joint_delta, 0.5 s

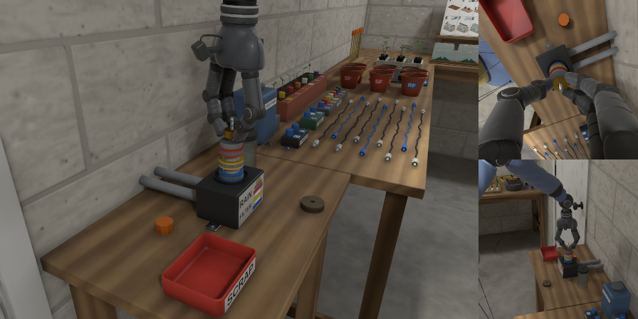R joints 145 3 -138 109 -34 37 -158, 694 51 177, 5 0 -100, 98 -18 5, 16, tips 0 -19 176, 15 20 178, -15 18 178. Torso joints 515. Camera 272 492 398, 61 -67 -42, -73 -68 2

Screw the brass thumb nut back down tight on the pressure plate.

R494503505500493496498485t500506498i500495498m500494498
